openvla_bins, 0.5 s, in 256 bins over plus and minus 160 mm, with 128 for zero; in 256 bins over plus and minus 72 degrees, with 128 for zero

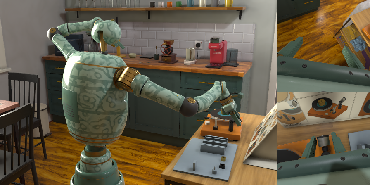R 538 160 1682, 50 86 5, -36 26 -90, 41. L -132 -317 2139, 63 62 47, 41 25 -88, 110. Base. Camera 724, -1 -96 -28

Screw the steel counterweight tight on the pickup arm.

128 126 128 202 138 101 96 128 128 128 128 128 128 255 128 128 128
